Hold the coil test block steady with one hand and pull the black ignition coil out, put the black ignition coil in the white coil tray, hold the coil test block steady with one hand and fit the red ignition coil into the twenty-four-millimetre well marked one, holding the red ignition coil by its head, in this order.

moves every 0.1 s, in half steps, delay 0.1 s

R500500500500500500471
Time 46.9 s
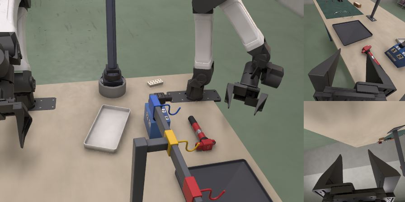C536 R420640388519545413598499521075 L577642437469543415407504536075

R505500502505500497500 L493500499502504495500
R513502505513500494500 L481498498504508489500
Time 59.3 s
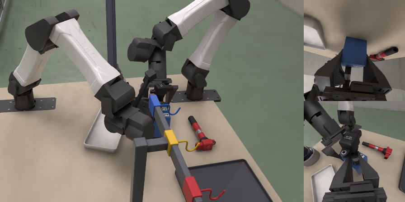C536 R518637442561541568579481441021 L517664453510577437599495510060

hold
hold
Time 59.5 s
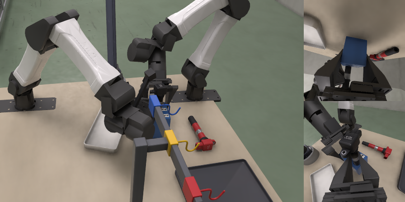C536 R518638442560543567579478443021 L516662451509575434599497511060

hold
R501476497516500497500 L513518522519504493500
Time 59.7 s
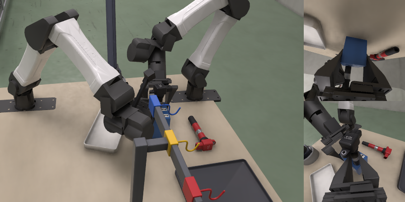C536 R518638442560542568579477444021 L516662451509574434599498511060

R503460492526498489500 L518522527528504493500
R505448488531496482500 L519526535537506493500
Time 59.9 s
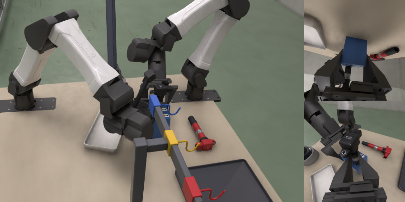C536 R517638442560542568579480443021 L516662451509575435599498511060

R503436487534496479500 L522530545543508492500
R499428489535494476500 L521532552546510493500
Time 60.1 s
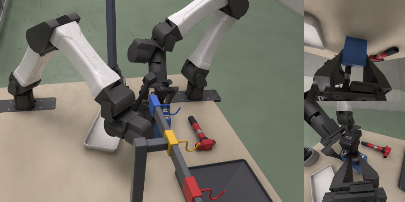C536 R518638440560538570579484441021 L517663451510579439599497512060

R498428492531494476500 L521532557546510493500
R499436494 L520532559541510493500
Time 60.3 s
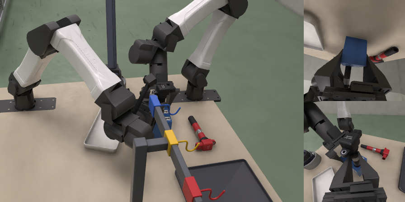C536 R518633439561530573579488439021 L517663451509582443599497511060

R498434496
R497438499 L518528560534510492500
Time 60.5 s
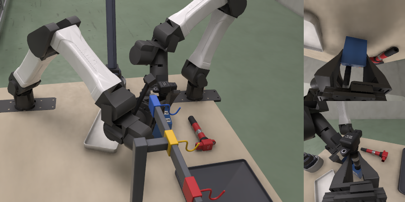C536 R518630438562526574578490439021 L518664451509583445599496511060

R496442502503496487500 L517528558
R497448504502496495500 L516526555532510493500
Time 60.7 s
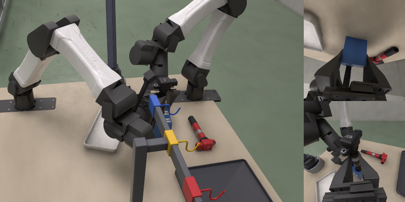C536 R518626438562525575578486439021 L518664451509583445599496511060

R497456504503498501500 L516526550530510492500
R499464498499500503500 L514524547528510493500
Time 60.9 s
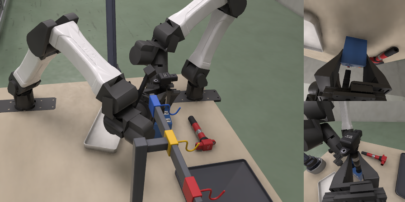C536 R518624438561525575579486440021 L517663451509583445599497512060

R499472498497502504500 L512522543524510495500
R500474500497500504500 L510520539522510494500
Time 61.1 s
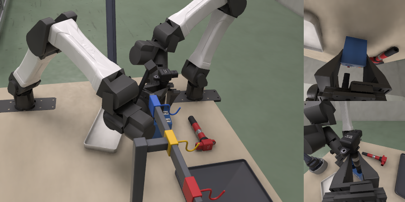C536 R518621438561528575579487440021 L517663450509583444599497512060

R501476497499500503500 L510520535522508494500
R501478497
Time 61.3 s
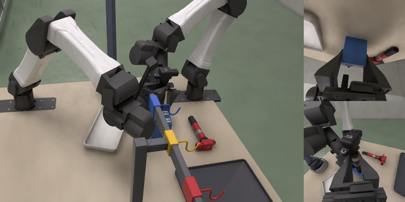C536 R518620438560531574579488440021 L517663450509582444599497512060

L511520537
L511520537520508495500
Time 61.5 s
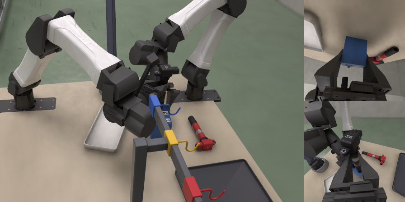C536 R518619438560531574579488440021 L517663450509583444599497512060

hold
hold
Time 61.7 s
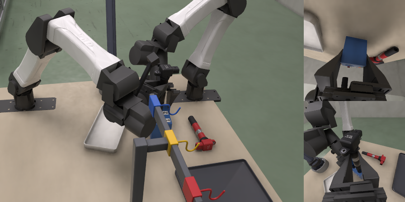C536 R518619438560531574579488440021 L517663450509582444599497511060

L511516528515506495515
L509510522513504494500
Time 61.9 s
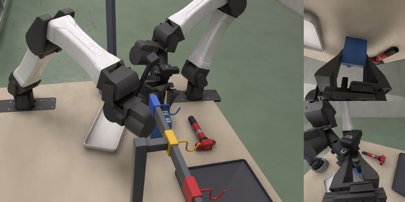C536 R518619438560531574579488440021 L517663450509582444599497511060

L507494523508504494500
L501476524
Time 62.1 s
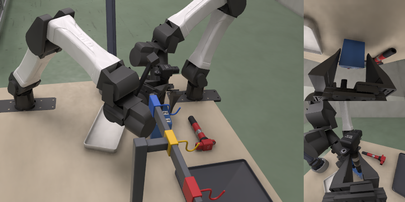C536 R518619438560531574579488440021 L518664452510584446599495511075

L498458537504504500500
R498494501 L505450551503508501500
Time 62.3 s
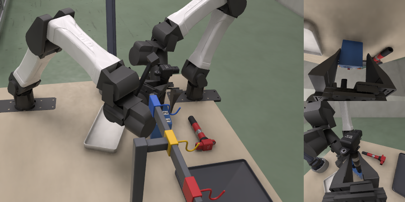C536 R518619438560531574579488440021 L518661454510584447599494509075

R490502507496500500500 L521454570502520499500
R477510516485502501500 L541460575502528499500
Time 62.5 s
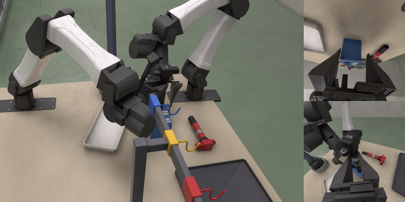C536 R518619438560531574579488440021 L518657459508585447600495506075

R464518522473502500500 L554462533506510499500
R456522524467502501500 L562462481513486498500
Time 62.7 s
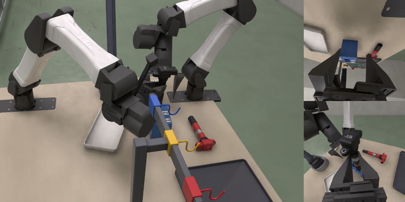C536 R515621439560537571579485441021 L522653466503585448600494496075

R454526520462504501500 L568470440518470500500
R455526518460504500500 L577484425523468502500
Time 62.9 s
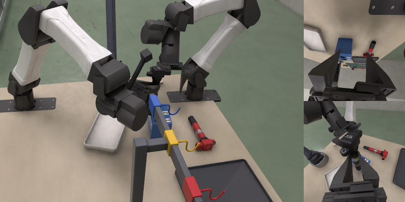C536 R511624441559547566579480443021 L528650463507587452600494503075

R458526514460504500500 L584510425524470504500
R459528511460502500500 L585532434523476506500
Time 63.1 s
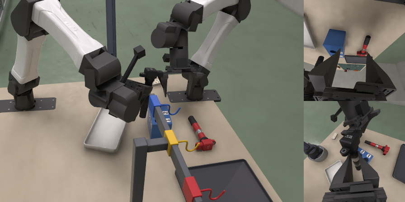C536 R507627443559556558579473445021 L535649456512591460599493514075

R462528510459502498500 L575546459518486505500
R463530511457502499500 L563554478513494505500
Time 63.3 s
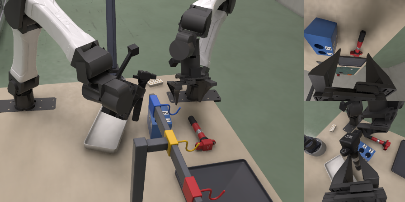C536 R503631444559564549579467448021 L543652450513594467598494521075

R467530510457502499500 L540550491
R466530508457502499500 L523542493505500502500
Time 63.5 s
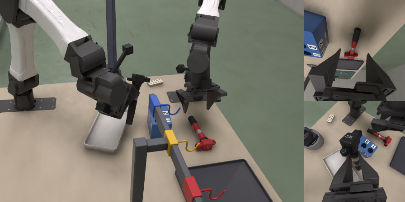C536 R499635445558571539579462452021 L549657448512595471597494523075

R470532506459502498500 L511524495
R470532503459500498500
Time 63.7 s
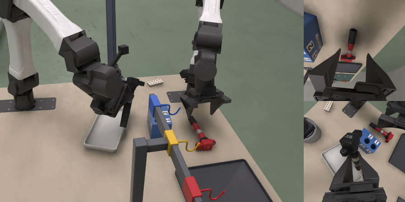C536 R495638445557577528579457457021 L550660448512595472597494523075

R472532502456500497500
R474530502456500497500
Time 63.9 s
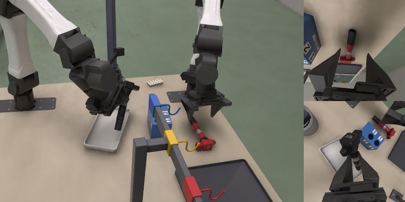C536 R492642446556581518580452463021 L551661448512595472597494523075

R474530502456500497500 L497502499
R477528498457498499500
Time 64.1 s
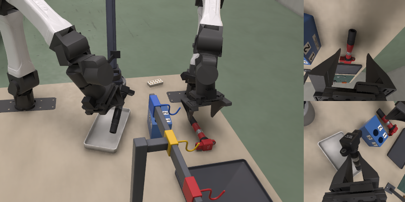C536 R489645446556583509580449468021 L551661448512595472597494523075

R478522495457498499500
R481520494457498499500
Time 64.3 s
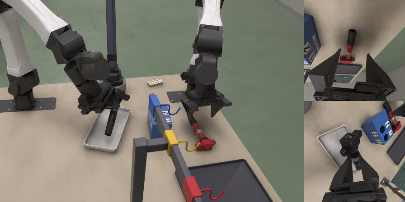C536 R485649446554584494581446478021 L551661448512595473597494523075

R485522492461498497500
R489528492467496496500
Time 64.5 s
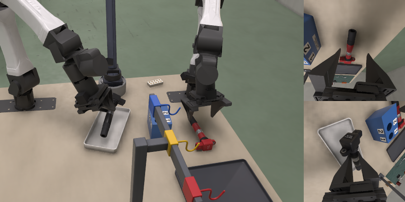C536 R483652445553583483582445485021 L551661448512595473597494523075

R496536495478498495500
R504540498488498495500
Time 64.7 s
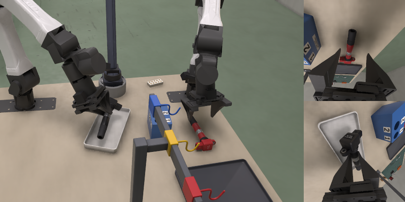C536 R481654445552582477583445490021 L551661448512595473597494523075

R509538500
R511532499
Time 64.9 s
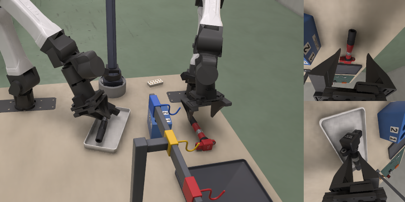C536 R480660445552581474583444493021 L551661448512595473597494523075

R509522500
R501522502
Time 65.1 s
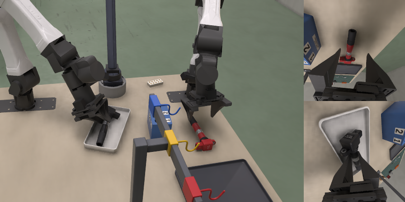C536 R481662445554580474582443493021 L551661448512595473597494523075

R491522504500500504500
R485522505
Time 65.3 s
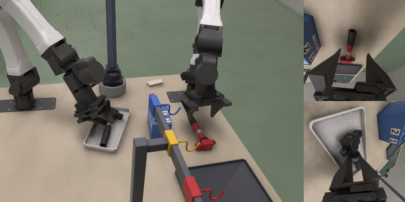C536 R484662444558577473579438494021 L551661448512595473597494523075

hold
hold
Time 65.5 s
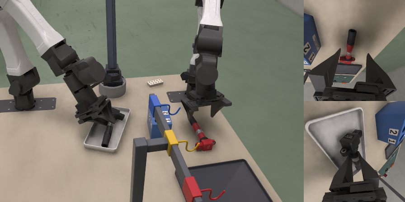C536 R484662444559576472578438494021 L551661448512595473597494523075

R478522504502500513517 L496500493496500502473
L494500487493500504500
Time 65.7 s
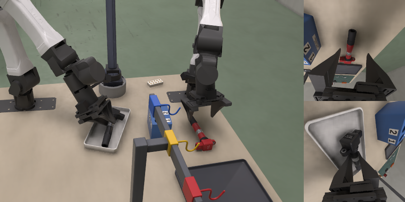C536 R484662444558576473578438494028 L551661447512595472597494523066

L491502482490500507500
R480516505 L489506478490500507500
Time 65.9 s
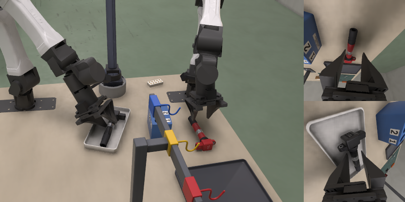C536 R484662444558576473578438494038 L550661446511595470597496523048

R473506509 L491516478492500506500
R466490512 L497526479
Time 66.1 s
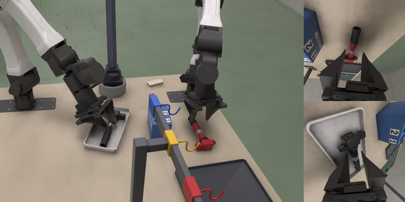C536 R483662445558577473579439494038 L549662444509594467597499523048

R462464514 L499534485497500504500
R470440511 L502534486
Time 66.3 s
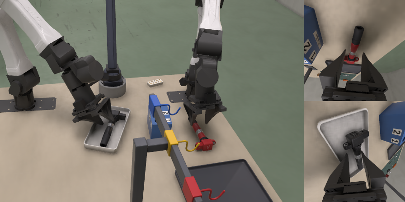C536 R480660446555579473581441494038 L549665442508594466597500523048

R479436508 L503530487
R485446505 L501524488
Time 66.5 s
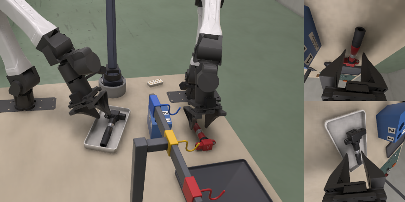C536 R478653447555579473581442494038 L550668441508594466597500523048

R490458503 L501516493
R492470502
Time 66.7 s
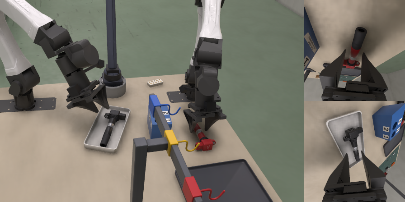C536 R477649447555579473581442494038 L550670441508594466597500523048

R496482502
hold
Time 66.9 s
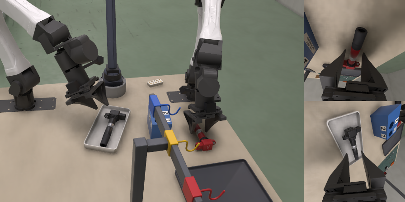C536 R477647447555579473581442494038 L550670441508594466597500523048

hold
hold
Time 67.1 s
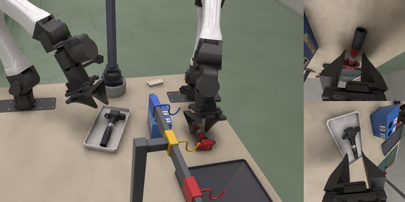C536 R477647447555579473581442494038 L550670441508594466597500523048

L497502499500500500460
L497502499500500500460
L500500500500500500460
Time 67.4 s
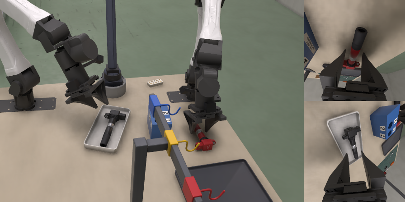C536 R477647447555579473581442494038 L550670441508594466597500523037

L500500500500500500474
hold
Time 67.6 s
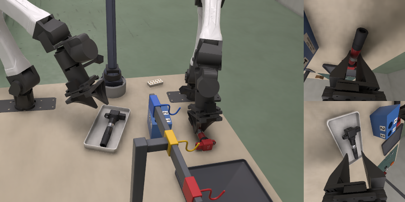C536 R477647447555579473581442494038 L549670441508594466597500523021

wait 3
R507482492496492500522 L500486500
R518464482493484499500 L499470498
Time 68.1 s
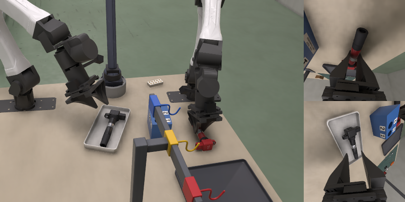C536 R477647447555579473581442494038 L549670441508594466597500523021

R530444474487472497500 L497448495496502500500
R536432469483466497500 L492436488490504503500
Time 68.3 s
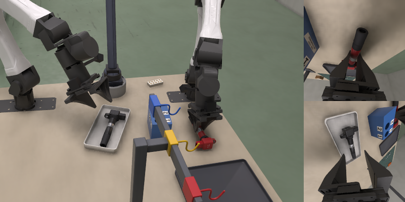C536 R479642445557578474581441501060 L549667441508594467597500523021

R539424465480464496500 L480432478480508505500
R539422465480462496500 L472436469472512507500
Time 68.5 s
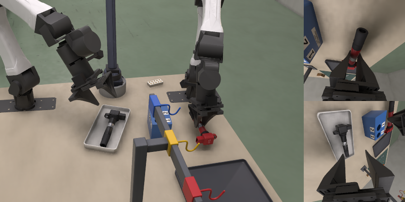C536 R483636442561575476579440514060 L549661440506593464598502522021

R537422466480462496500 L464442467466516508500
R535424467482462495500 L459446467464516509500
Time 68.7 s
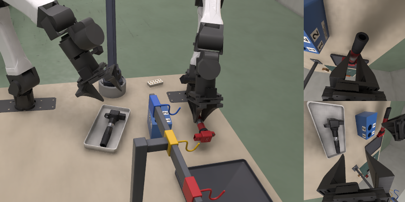C536 R487628438565573479575440527060 L546656438503590456598505517021

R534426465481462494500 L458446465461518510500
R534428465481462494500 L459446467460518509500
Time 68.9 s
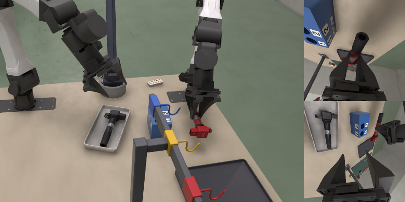C536 R489623436568571481571441537060 L543652436499586449599508513021

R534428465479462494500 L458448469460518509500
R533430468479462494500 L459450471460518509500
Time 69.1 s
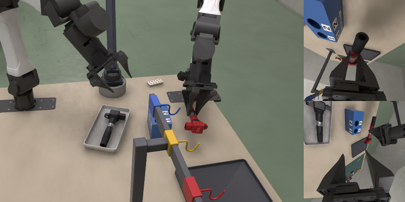C536 R494614432573567487563442552060 L539647434493578438599513504021

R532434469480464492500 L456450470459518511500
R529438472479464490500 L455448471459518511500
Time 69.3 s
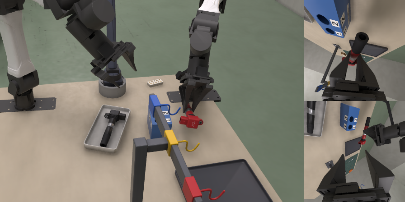C536 R497607429576564491554445563060 L535643432487571430599515497021

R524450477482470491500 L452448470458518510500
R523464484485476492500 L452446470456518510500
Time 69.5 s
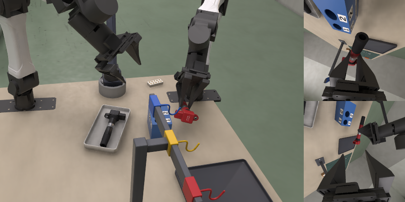C536 R500602426579561495545448572060 L531640430481562424598518490021

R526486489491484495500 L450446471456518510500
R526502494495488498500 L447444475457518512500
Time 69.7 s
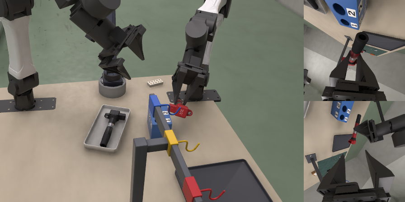C536 R502598424581558498538450578060 L527636428475552419597519482021

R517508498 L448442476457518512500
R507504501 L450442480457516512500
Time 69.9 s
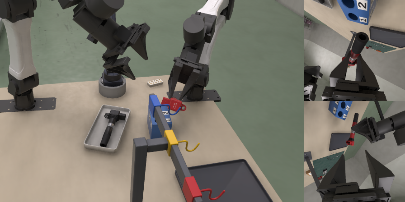C536 R504599424581558499536451579060 L522633427468542415595520474021

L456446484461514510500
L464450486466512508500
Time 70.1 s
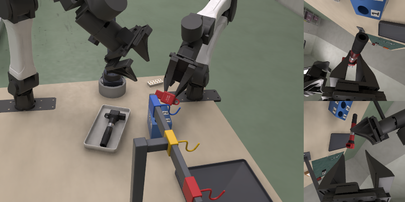C536 R505599424581558500536451580060 L519630426464535413593519469021

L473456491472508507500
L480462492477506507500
